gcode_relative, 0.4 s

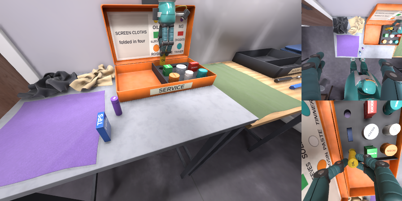R 612 -189 99, 0 0 -100, -100 4 0, 15, tips 0 -16 146, 12 16 147, -12 17 146. L 483 147 469, 0 0 -100, 0 -100 0, 126, tips 0 75 145, 12 -74 147, -12 -74 147. Base. Head -15 42. Camera 189 -22 227, 72 -19 -67, -26 -97 0

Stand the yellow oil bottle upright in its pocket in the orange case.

T1 G91 G1 X-0.2 Y-0.3 Z-7.8 A0.0 B0.0 C0.0 S0.4
